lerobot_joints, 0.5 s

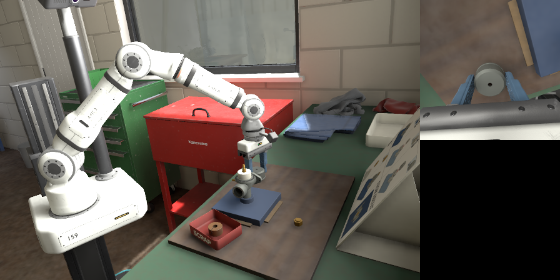R joints -59 41 84 -1 54 -124, 376 529 860, 1 0 -100, 7 -100 0, 53. Torso joints 420. Base. Camera 1110 -85 1348, -80 49 -35, 56 82 -12
{"j1.pos": -59.3, "j2.pos": 41.1, "j3.pos": 84.3, "j4.pos": -0.6, "j5.pos": 54.3, "j6.pos": -124.4, "grip.pos": 48, "t1.pos": 420.2, "forward.pos": 0.0, "left.pos": 0.0, "turn_left.pos": 0.0}

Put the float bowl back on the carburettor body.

{"j1.pos": -57.5, "j2.pos": 34.4, "j3.pos": 80.9, "j4.pos": -0.5, "j5.pos": 64.3, "j6.pos": -126.4, "grip.pos": 39, "t1.pos": 420.2, "forward.pos": 0.1, "left.pos": 0.0, "turn_left.pos": 0.0}
